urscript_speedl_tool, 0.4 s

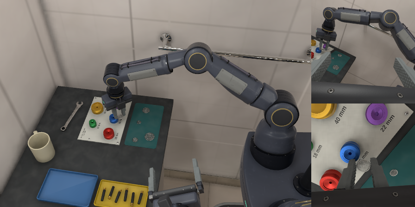R -160 1030 861, 0 100 0, 87 0 49, 25. L 42 773 452, -4 7 100, 95 -30 6, 110. Camera 1076, -1 75 67, 100 1 0

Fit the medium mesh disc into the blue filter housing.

speedl(in_tool([0.031, -0.044, 0.002, 0.00, 0.00, 0.00]), a=5) # right
rq_move(199) # right
speedl(in_tool([0.000, 0.000, 0.000, 0.00, 0.00, 0.00]), a=5) # left
rq_move(0) # left
